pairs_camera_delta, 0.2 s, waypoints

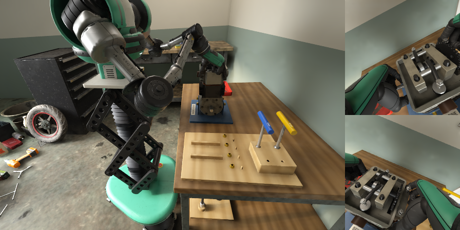R 191 -190 769, 5 65 75, 99 4 -11, 72, tips 15 -13 123, 15 106 124, 6 42 71, -10 40 62, -21 39 56. L 210 -243 906, -1 95 30, -99 -4 10, 19, tips 14 -24 124, 15 -73 125, 7 -43 68, -10 -41 63, -22 -39 56. Base. Camera 1242, -6 -86 -51

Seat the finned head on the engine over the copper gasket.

R: position x=+1 y=+0 z=+0 rotation rx=-0.1 ry=-0.1 rz=-0.1 thumb thumb_x=+0 thumb_y=+0 thumb_z=+0 index index_x=+0 index_y=+0 index_z=+0 middle middle_x=+0 middle_y=+1 middle_z=+3 ring ring_x=+0 ring_y=+0 ring_z=+2 little little_x=+0 little_y=+0 little_z=+2 | L: position x=+0 y=+2 z=+1 rotation rx=+0.0 ry=-0.3 rz=+0.2 grip=+2 thumb thumb_x=+0 thumb_y=+2 thumb_z=+0 index index_x=+0 index_y=+0 index_z=+0 middle middle_x=-1 middle_y=+0 middle_z=+4 ring ring_x=+0 ring_y=+0 ring_z=+2 little little_x=+0 little_y=+0 little_z=+2 | base forward=+0 left=+0 turn_left=+0.0
